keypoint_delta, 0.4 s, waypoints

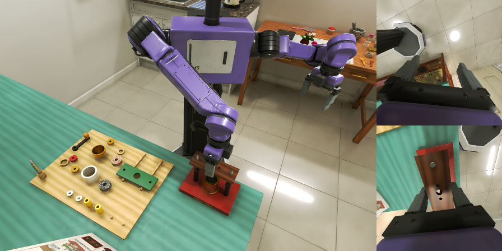R 98 593 427, 0 100 0, 48 0 88, 58. L 510 502 685, 0 100 0, 50 0 -87, 94. Base. Camera 1553, 1 69 72, 100 -2 0

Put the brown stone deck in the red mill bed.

R500552500505500509495500491 L499500499501500501500499500 B499500500
